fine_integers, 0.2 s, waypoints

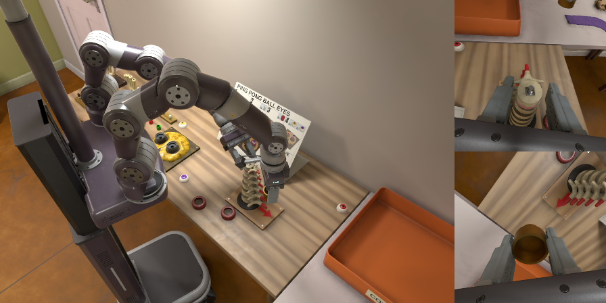R 380 -378 281, 0 0 -100, 39 92 0, 43. L 416 -196 223, 4 -81 -58, -100 -5 0, 46. Base. Camera -6 -872 1093, 32 63 -71, 87 -49 -5
37983,-37786,28090,-6278,-30769,5,4338,41573,-19592,22288,16938,-16184,8758,4581,0,0,0

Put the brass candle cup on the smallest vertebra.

38553,-36204,28163,-5603,-30886,-11,3847,41540,-18023,23577,16937,-16182,8757,4581,1,2,2
